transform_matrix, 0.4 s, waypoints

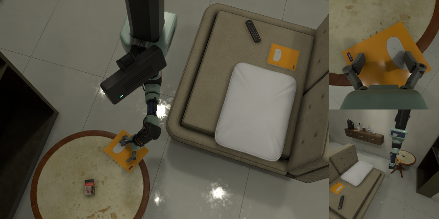R 340 -55 580, 43 -53 -73, -77 -64 0, 96. Base. Camera 619 241 2245, -32 -9 -94, -28 96 0
matrix: 0.468 -0.772 0.430 0.340 -0.565 -0.636 -0.526 -0.055 0.679 0.004 -0.734 0.580; gripper: 0.096
base: 0.000 0.000 0.000

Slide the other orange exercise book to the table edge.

matrix: 0.468 -0.776 0.422 0.339 -0.579 -0.630 -0.518 -0.030 0.668 -0.002 -0.744 0.577
